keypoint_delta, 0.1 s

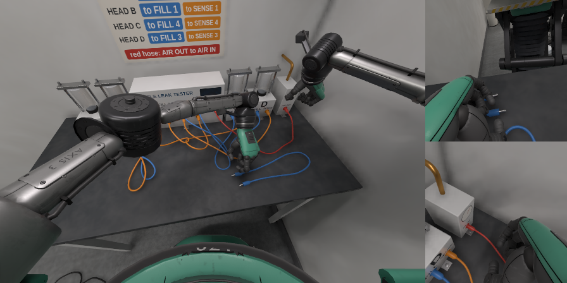R 305 332 467, -24 93 26, 95 18 24, 13, tips 17 27 106, 17 67 107, 7 43 74, -10 41 66, -21 39 60. L 75 454 261, -34 93 -17, -46 0 89, 14, tips 17 -27 106, 17 -67 107, 7 -44 74, -10 -40 66, -21 -39 60. Base. Head 0 47. Camera 1351, 0 78 63, 100 0 0

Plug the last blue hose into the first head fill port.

R513499500504500501496499499t500500500i500500500m500500500r500500500l500500500 L532512489497500515494501503t500500500i500500500m500500500r500500500l499500500 B500500500
